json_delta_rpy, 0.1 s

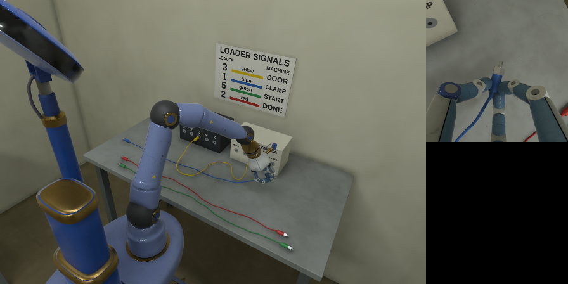R 514 -272 87, 30 -38 -87, -85 -52 -6, 7, tips 0 -17 145, 6 6 143, -6 7 143. Base. Camera -400 -539 874, 72 43 -55, 53 -85 3

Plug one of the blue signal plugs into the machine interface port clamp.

{"arm": {"position": {"x": 5.4, "y": 3.3, "z": 2.7}, "rotation": {"roll": -0.3, "pitch": 0.3, "yaw": 4.2}, "grip": 0.08}}
